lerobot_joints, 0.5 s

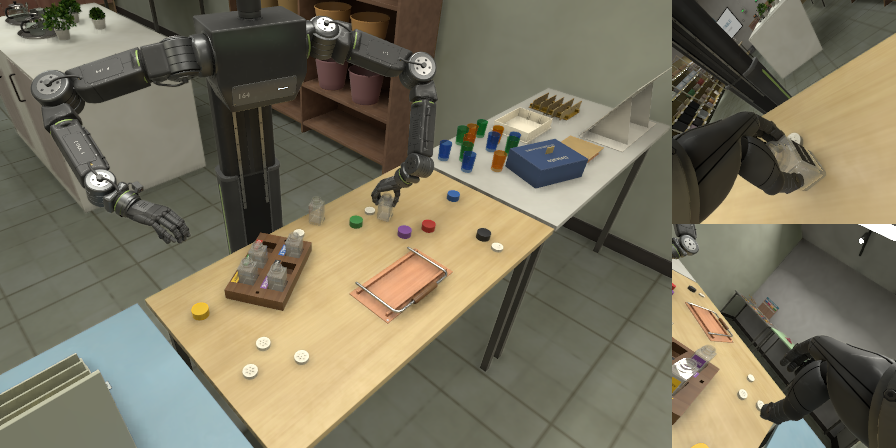R joints -59 72 29 110 -21 25 78, 399 -360 252, 39 32 -87, 66 56 50, 55, tips 13 6 105, 18 73 106, 3 73 105, -10 73 102, -23 75 92. L joints 61 61 -112 86 112 -64 -135, 300 335 64, 0 0 -100, 84 54 0, 39, tips 13 -13 105, 18 -65 105, 3 -64 106, -11 -64 102, -23 -60 92. Torso joints 894. Base. Camera 1330 -464 970, -68 40 -61, 49 87 2
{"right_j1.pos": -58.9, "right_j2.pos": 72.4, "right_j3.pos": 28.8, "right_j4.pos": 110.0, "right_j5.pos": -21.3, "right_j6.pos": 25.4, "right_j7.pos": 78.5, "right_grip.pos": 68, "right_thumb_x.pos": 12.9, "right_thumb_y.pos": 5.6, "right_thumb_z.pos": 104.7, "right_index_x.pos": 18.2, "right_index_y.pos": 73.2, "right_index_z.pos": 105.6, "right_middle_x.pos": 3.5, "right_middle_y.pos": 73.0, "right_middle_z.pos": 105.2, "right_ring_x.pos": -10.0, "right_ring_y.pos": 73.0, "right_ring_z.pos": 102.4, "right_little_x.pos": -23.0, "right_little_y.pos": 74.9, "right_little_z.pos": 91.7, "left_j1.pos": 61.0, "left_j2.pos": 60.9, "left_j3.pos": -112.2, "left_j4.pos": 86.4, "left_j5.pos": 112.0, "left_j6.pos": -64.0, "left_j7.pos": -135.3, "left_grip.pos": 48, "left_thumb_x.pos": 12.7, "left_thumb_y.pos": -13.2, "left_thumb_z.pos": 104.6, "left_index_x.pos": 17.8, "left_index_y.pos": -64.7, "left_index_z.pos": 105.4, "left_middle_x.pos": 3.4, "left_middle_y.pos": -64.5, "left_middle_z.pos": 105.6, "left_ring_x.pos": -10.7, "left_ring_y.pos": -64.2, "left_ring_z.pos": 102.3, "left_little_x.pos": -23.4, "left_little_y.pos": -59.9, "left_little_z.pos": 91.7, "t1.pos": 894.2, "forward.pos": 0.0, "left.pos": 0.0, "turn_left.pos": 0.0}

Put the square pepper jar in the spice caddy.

{"right_j1.pos": -58.9, "right_j2.pos": 72.4, "right_j3.pos": 28.8, "right_j4.pos": 109.9, "right_j5.pos": -21.2, "right_j6.pos": 25.5, "right_j7.pos": 78.5, "right_grip.pos": 68, "right_thumb_x.pos": 12.9, "right_thumb_y.pos": 5.7, "right_thumb_z.pos": 104.8, "right_index_x.pos": 18.2, "right_index_y.pos": 73.0, "right_index_z.pos": 105.6, "right_middle_x.pos": 3.4, "right_middle_y.pos": 72.8, "right_middle_z.pos": 105.2, "right_ring_x.pos": -10.0, "right_ring_y.pos": 72.8, "right_ring_z.pos": 102.4, "right_little_x.pos": -22.9, "right_little_y.pos": 74.9, "right_little_z.pos": 91.9, "left_j1.pos": 64.6, "left_j2.pos": 63.8, "left_j3.pos": -109.2, "left_j4.pos": 98.7, "left_j5.pos": 115.2, "left_j6.pos": -57.8, "left_j7.pos": -115.1, "left_grip.pos": 28, "left_thumb_x.pos": 14.3, "left_thumb_y.pos": -46.5, "left_thumb_z.pos": 93.5, "left_index_x.pos": 17.8, "left_index_y.pos": -47.3, "left_index_z.pos": 101.2, "left_middle_x.pos": 3.6, "left_middle_y.pos": -55.0, "left_middle_z.pos": 103.1, "left_ring_x.pos": -9.7, "left_ring_y.pos": -59.3, "left_ring_z.pos": 101.3, "left_little_x.pos": -23.3, "left_little_y.pos": -59.7, "left_little_z.pos": 91.7, "t1.pos": 894.3, "forward.pos": 0.0, "left.pos": 0.1, "turn_left.pos": 0.0}
